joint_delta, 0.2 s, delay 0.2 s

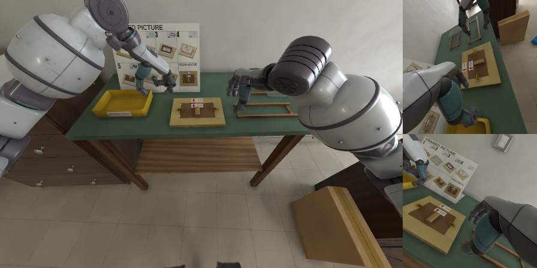R joints 82 48 -35 135 40 -90 56, 676 -151 102, 19 15 -97, 98 6 20, 63, tips 21 16 153, 30 99 155, 6 100 154. L joints 103 41 -48 105 80 -96 -14, 730 150 110, -3 25 -97, -37 89 25, 39, tips 22 -17 145, 22 -99 146, 8 -54 93. Torso joints 271. Base. Camera 257 -4 415, 64 -3 -77, -5 -100 0

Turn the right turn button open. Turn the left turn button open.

R572384395425363429505500t500500500m500500500 L524429468428540462353501t500500500i500500500m500500500 B500500500
